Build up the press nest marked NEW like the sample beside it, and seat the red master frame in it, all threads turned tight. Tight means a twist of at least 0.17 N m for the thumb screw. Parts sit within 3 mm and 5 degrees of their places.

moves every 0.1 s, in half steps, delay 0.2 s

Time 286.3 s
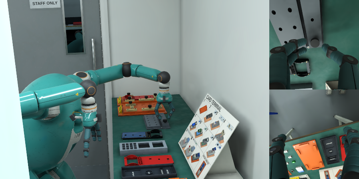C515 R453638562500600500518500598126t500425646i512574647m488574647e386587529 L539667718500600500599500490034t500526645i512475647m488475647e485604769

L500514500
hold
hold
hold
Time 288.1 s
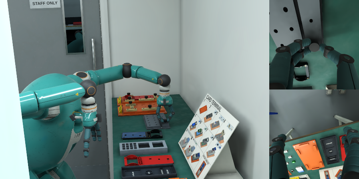C515 R453638562500600500518500598126t500425646i512574647m488574647e386587529 L539670718500600500599500490016t500519646i512485646m488486647e485605769

L497456503500496500500i500506498
L492440508500490500500m500506498
L483446521500478500500
L471470538500464500500t500492497i500507498
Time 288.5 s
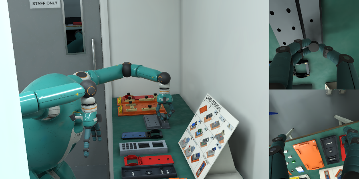C515 R453638562500600500518500598126t500425646i512574647m488574647e386587529 L539665718500600500600500491015t500518645i512485646m488486646e485603769

L459490552498452500500
L455496559499442502500m500507498
L454498561500438502500t500491497
L450500562500438502500
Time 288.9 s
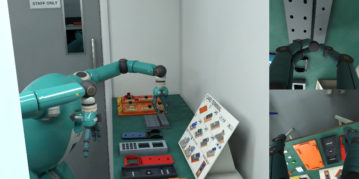C515 R453638562500600500518499598126t500425646i512574647m488574647e386587529 L532657728500600499598500521015t500518645i512485646m488486646e475598779

L450500562500440502500
L452500562499440502500i500508497m500507497
L452500562498438500500
L450500562500438500500t500490497m500508497
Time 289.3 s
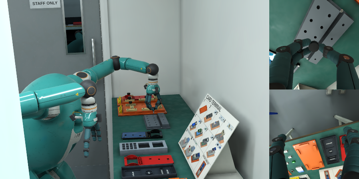C515 R453638562500600500518499598126t500425646i512574647m488574647e386587529 L523657739500600500581500558015t500518645i512485647m488486647e465595787

L450500562500440502500
L452500562499440502500t500490496
L452500562498438500500
L452500562500438500500
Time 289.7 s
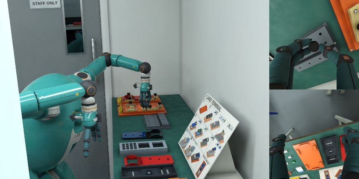C515 R453638562500600500518499598126t500425646i512574647m488574647e386587529 L512657753500600499547501588015t500518645i512485646m488486646e450590794

L450500562500440502500e428480510
L450500562499440502500e431480505
L454498561498440500500e431482503
L455500559500444500500
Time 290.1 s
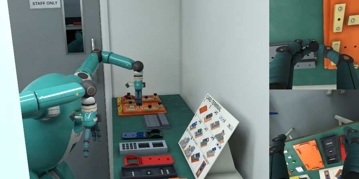C515 R453638562500600500518499598126t500425646i512574647m488574647e386587529 L501657766500600498502502600015t500518645i512485646m488486646e434584797

L461504549500452500500
L467510539500460500500
L478516526500474500500
L489522513500488500500
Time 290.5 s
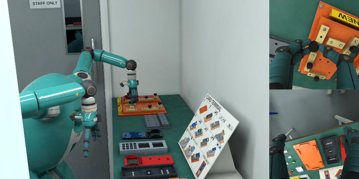C515 R453638562500600500518500598126t500425646i512574647m488574647e386587529 L490658780501600497458503591015t500518645i512485646m488486646e419579797

L497518505
L500510502
hold
hold
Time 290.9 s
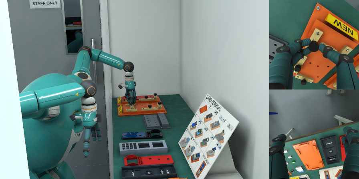C515 R453638562500600500518500598126t500425646i512574647m488574647e386587529 L488661782502600497450503586015t500518645i512485646m488486646e418579796

hold
L504502499500498500500
L508506498
L506508499
L502510500
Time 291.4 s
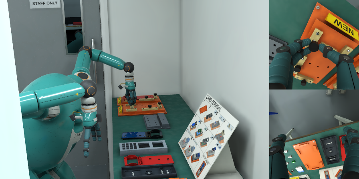C515 R453638562500600500518500598126t500425646i512574647m488574647e386587529 L488662782502600497450503586015t500518645i512485646m488486646e418579796

L500510500
L500512500
L500512500
L500514500
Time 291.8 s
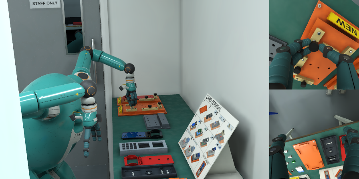C515 R453638562500600500518500598126t500425646i512574647m488574647e386587529 L489664782502600497449503586015t500518645i512485646m488486646e420579796

L500512500502500501500
L500510498505508503500
L501504498505550503500e507512504
L502504500502592501500
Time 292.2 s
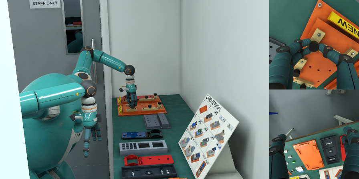C515 R453638562500600500518500598126t500425646i512574647m488574647e386587529 L489667782501600499450502586014t500517645i512485646m488487646e422580797

L502504501502614500500
L502504501500618500500
L502504501500618500500e500506502
L502504501500618500500
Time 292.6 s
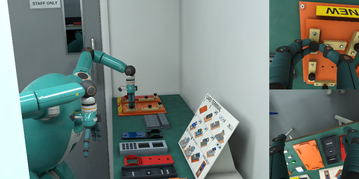C515 R453638562500600500518500598126t500425646i512574647m488574647e386587529 L489667782500600500503500600014t500518645i512485646m488487646e422581797

L502502501502620500500
L502502501502620500500e501510504
L504504499502618500500
L504504501500618500500
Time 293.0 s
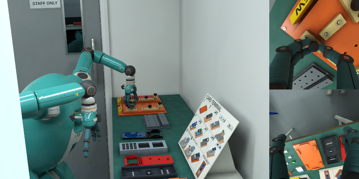C515 R453638562500600500518499598126t500425646i512574647m488574647e386587529 L489667782500600500585500553014t500517645i512485646m488487646e422582798

L502502501500620500500
L504502501500620500500e500506502
L504504499502618500500
L504504499501618498500
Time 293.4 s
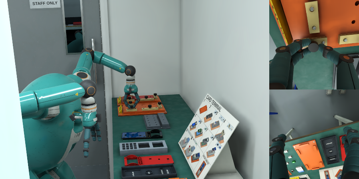C515 R453638562500600500518500598126t500425646i512574647m488574647e386587529 L489667782500600500598500479014t500517645i512485646m488486646e422582798

L504502501500618498500e499506502
L504502501500612500500
L504504501500572500500
hold
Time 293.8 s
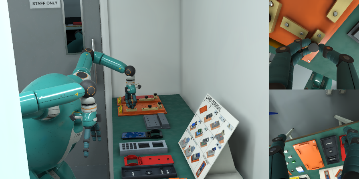C515 R453638562500600500518499598126t500425646i512574647m488574647e386587529 L489667781500600500548500412014t500517645i512485646m488486646e421584798

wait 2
L504502499t500495499i500504499m500504499
L502500500t500499500i500501500m500501500
L500498502t500502500i500498500m500498500
L498498507t500503500i500497500m500497500
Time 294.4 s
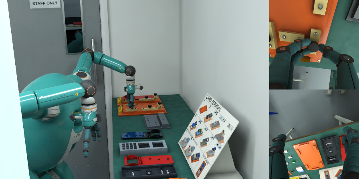C515 R453638562500600500518500598126t500425646i512574647m488574647e386587529 L489667781500600500518500402015t500517645i512485646m488486646e422584798

L493498529506500500500t500503500i500496500m500496500
L487498547511500501500t500506500i500492500m500491500
L473498540509500502500t500503499
L459502527m500493500e462498497
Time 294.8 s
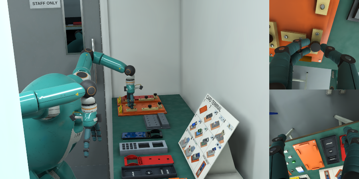C515 R453638561500600500518499598126t500425646i512574647m488574647e386587529 L488666784500600502518502402029t500529647i512482646m488483646e420583798

L460504522t500489497
L474502519t500487497
L494502510t500494499i500499500
L515502502t500498501
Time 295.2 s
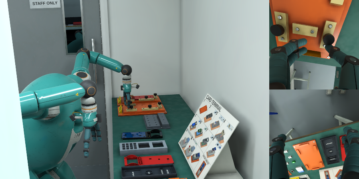C515 R453638562500600500518500598126t500425646i512574647m488574647e386587529 L482666789499600505518505402038t500531646i512476646m488476647e414582797

L533504494
L542504487
L552502487
L561500487t500511503
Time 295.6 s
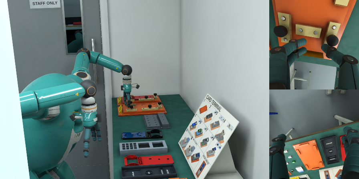C515 R453638562501600500518500598126t500425646i512574647m488574647e386587529 L484667790498600505518505402027t500519644i512475646m488475647e417583798

L551502481t500518505
L530502480t500521505
L503498489t500510502
L483498496t500499500
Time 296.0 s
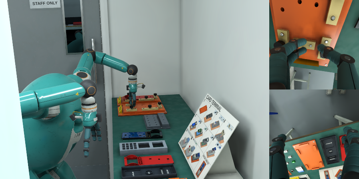C515 R453638562500600500518500598126t500425646i512574647m488574647e386587529 L493667788499600505518505402029t500521644i512475646m488475647e425584798

L467498506
L458500513t500495499e454498499
L450500513
L443502512t500489498
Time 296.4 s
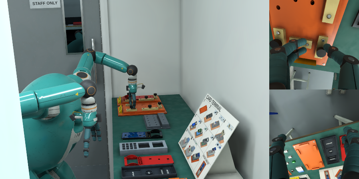C515 R453638562500600500518500598126t500425646i512574647m488574647e386587529 L491666787500600505518505402041t500533647i512475646m488475647e421583798

L453502518t500483498
L472502520t500482497
L497502511t500494499
L517502502t500501500
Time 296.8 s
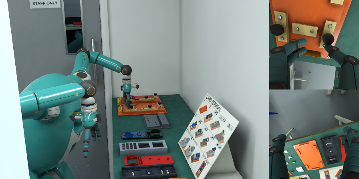C515 R453638562500600500518499598126t500425646i512574647m488574647e386587529 L482666789500600505518505402037t500529646i512475646m488475647e414582797

L533504494t500504501
L543504489t500504501
L553502489
L561500487t500511503
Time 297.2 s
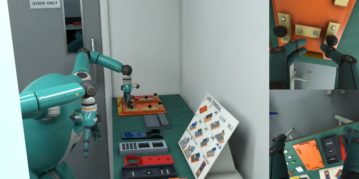C515 R453638562500600500518500598126t500425646i512574647m488574647e386587529 L483667790498600505518505402029t500521644i512475646m488475647e416582798

L548500479t500518505
L528500479t500520505
L503498489t500510502
L483498498t500499500
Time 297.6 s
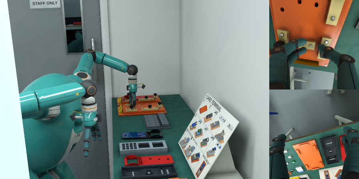C515 R453638562500600500518500598126t500425646i512574647m488574647e386587529 L493667788499600505518505402030t500522645i512475646m488475647e425584798

L467500506e465496501
L458500513t500495499e457498501
L450500513
L444502514t500489498
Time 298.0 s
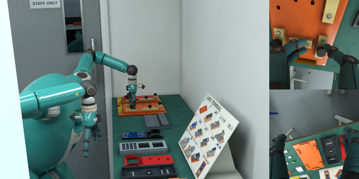C515 R453638562500600500518500598126t500425646i512574647m488574647e386587529 L492666787500600505518505402039t500531647i512475646m488475647e423584798

L454502520t500483497
L472502520t500482497
L487502507t500495499
Lt500502501
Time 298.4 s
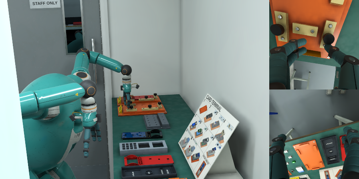C515 R453638562500600500518500598126t500425646i512574647m488574647e386587529 L481666790499600505518505402034t500526645i512475646m488475647e412582797

hold
hold
L509500502
L519502501
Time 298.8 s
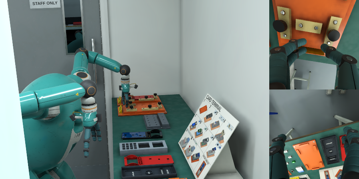C515 R453638562500600500518500598126t500425646i512574647m488574647e386587529 L480667790499600505518505402033t500525645i512475646m488475647e412582797

L533504494
L543504489
L553502489
L561498489t500510502
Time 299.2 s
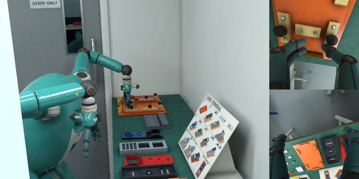C515 R453638562500600500518500598126t500425646i512574647m488574647e386587529 L483667790498600505518505402031t500523645i512475646m488475647e416582798

L551500481t500517504
L529500478t500520505
L503498487
L483498496t500501500
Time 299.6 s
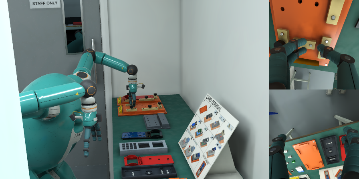C515 R453638562500600500518500598126t500425646i512574647m488574647e386587529 L493667788499600505518505402029t500521644i512475646m488475647e424584798

L467500506t500496499e467498500
L460500512t500495499e457498501
L452500512t500493499
L446502514t500488498
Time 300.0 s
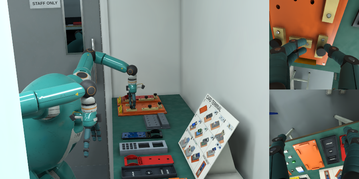C515 R453638562500600500518500598126t500425646i512574647m488574647e386587529 L491666787500600505518505402040t500532646i512475646m488475647e422584798

L455502520t500483498
L474500519t500484497
L496502509t500496499
L515504502t500502500
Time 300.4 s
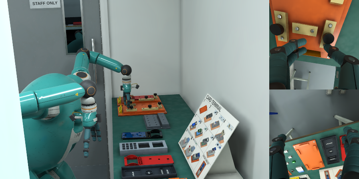C515 R453638562500600500518499598126t500425646i512574647m488574647e386587529 L482666789499600505518505402035t500527645i512475646m488475647e413582797

L532504496t500504501
L543502489
L551502489t500504501
L561500487t500510503
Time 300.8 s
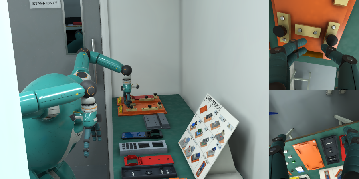C515 R453638562500600500518500598126t500425646i512574647m488574647e386587529 L484667790498600505518505402028t500520644i512475646m488475647e417583798

L551498481t500517505
L530500480t500520506
L503498489t500511502
L483498496t500500499
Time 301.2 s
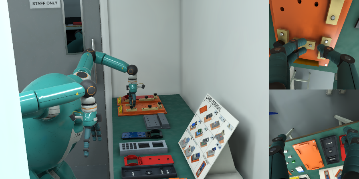C515 R453638562500600500518500598126t500425646i512574647m488574647e386587529 L494667788499600505518505402033t500525645i512475646m488475647e426584798

L467500506t500496499e465500501
L463500507t500495499
L474502486494500501500
L487504466492492500500t500490499
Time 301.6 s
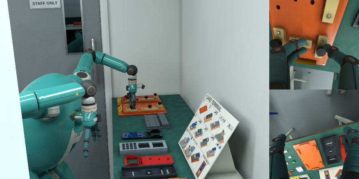C515 R453638562500600500518500598126t500425646i512574647m488574647e386587529 L491666787500600505518505402041t500533646i512475646m488475647e421584798

L499504471493452498500t500489498
L503502487496408499500t500495499
L501500498498386500500t500499500e502500500
L500500500500382500500t500502500
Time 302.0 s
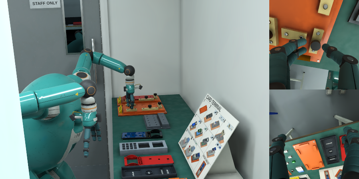C515 R453638562500600500518500598126t500425646i512574647m488574647e386587529 L488667782500600500542500409033t500525645i512475646m488475647e420583798

L500500500500380500500
L500500500500380498500t500502500e500496500
L500500500500380498500
L500500500500380500500
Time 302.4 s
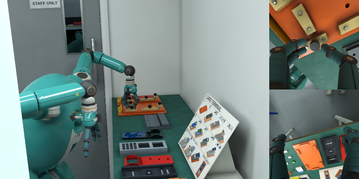C515 R453638562500600500518500598126t500425646i512574647m488574647e386587529 L489667782500600500597500474034t500526645i512475646m488475647e421583798

L500502500498380500500e502498500
L502500500500380500500t500497500i500503500m500503500
L500500500500380500500t500498500i500502500m500502500
L498500500500382500500i500503500m500503500e500496498
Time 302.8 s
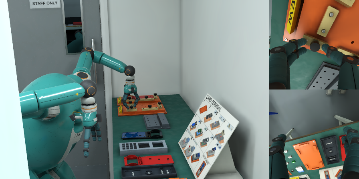C515 R453638562500600500518500598126t500425646i512574647m488574647e386587529 L489667782500600500587500550034t500526645i512475646m488475647e421582797

L500500500500380498500t500498500
L500502500500388498500t500493499i500505499m500505499
L500502500500430500500t500499500i500501500m500501500
hold
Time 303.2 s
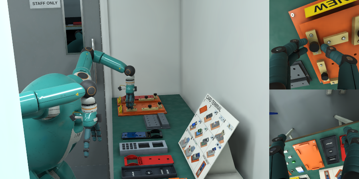C515 R453638562500600500518500598126t500425646i512574647m488574647e386587529 L489667782500600500516500599029t500524645i512478646m488478647e421581797

L500500500498496500500t500503501i500498501
Lm500499500
hold
Lt500496500i500504500m500504500
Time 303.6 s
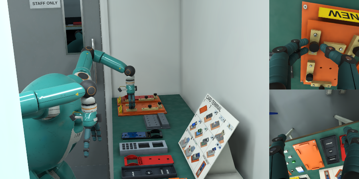C515 R453638562500600500518500598126t500425646i512574647m488574647e386587529 L489667782500600500484500599027t500523645i512479647m488479646e422580797

Lt500495500i500506500
Lt500495500
Lt500495500i500506500m500505500
Lt500500499i500506500
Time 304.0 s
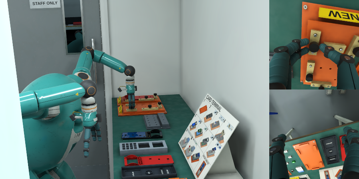C515 R453638562500600500518500598126t500425646i512574647m488574647e386587529 L489667782500600500485500599021t500520646i512482647m488482646e422580797

Lt500501500i500506500m500505500
Li500506500m500499500
Lt500488496i500507497m500507497
Lt500477490i500514493m500514494
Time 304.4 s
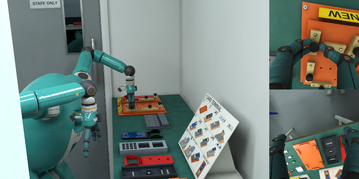C515 R453638562500600500518500598126t500425646i512574647m488574647e386587529 L489667782500600500485500599018t500520646i512487647m488484647e422580797

Lt500476489i500515492m500516493
L502500500502508500500t500480491i500513494m500515494
L502498500502546500500e499508502
L502498500500584500500t500479491i500514494m500516494
L501498498500588500500t500476489i500516493m500518493
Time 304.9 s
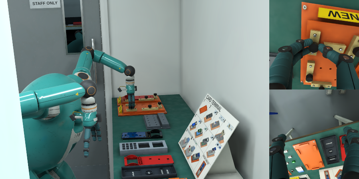C515 R453638562500600500518500598126t500425646i512574647m488574647e386587529 L488667782500600500487500599013t500517645i512489646m488485646e422580797

L501498498500574500500t500474487i500518491m500520491
L500498498500568500500t500473486i500519491m500521491
L499498496500568500500e499508502
L499498496500566500500
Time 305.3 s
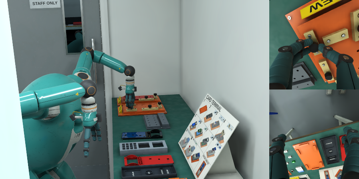C515 R453638562500600500518500598126t500425646i512574647m488574647e386587529 L489667782500600500543500590013t500517645i512489646m488485646e421581797

L499498496500566500500
L499498496500566500500
L499498496500566502500
L499498496500566502500
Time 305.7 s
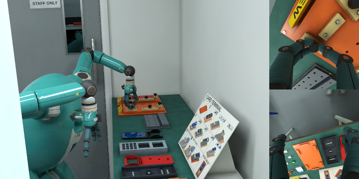C515 R453638562500600500518500598126t500425646i512574647m488574647e386587529 L489667782500600500580500559012t500517645i512490646m488485646e421582797

L499498494500568500500e497508503
L497498495500568500500
L497498495500566500500
L497498495500566502500
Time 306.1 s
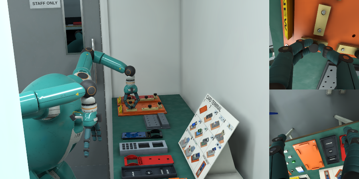C515 R453638562500600500518500598126t500425646i512574647m488574647e386587529 L489667782500600500599500514012t500517645i512490646m488486646e421582797

L497498495500566502500
L495498495498568500500
L495498497498568500500e495506503
L495498497500566502500
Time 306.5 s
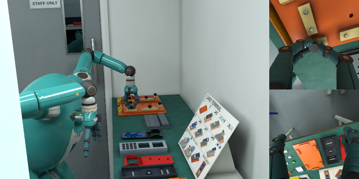C515 R453638562500600500518500598126t500425646i512574647m488574647e386587529 L489667782500600501592500461012t500517645i512489646m488486646e421582798

L495498497500566502500
L493498498500566502500
L493498498500566500500
L493498498500566500500e492506502
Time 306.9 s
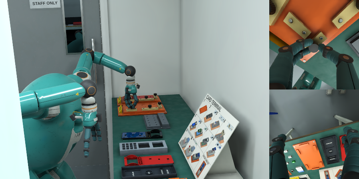C515 R453638562500600500518500598126t500425646i512574647m488574647e386587529 L490667782500600500567500426012t500517645i512489646m488486646e421583798

L494498500500566502500
L494498500500568502500
L492498500500564502500
L492498500500550502500
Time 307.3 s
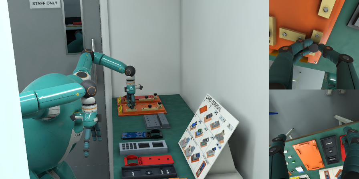C515 R453638562500600500518500598126t500425646i512574647m488574647e386587529 L490667782500600500525500403012t500517645i512489646m488486646e421584798

L492498502500534502500
L498500500500498500500
hold
L498498500500494500500
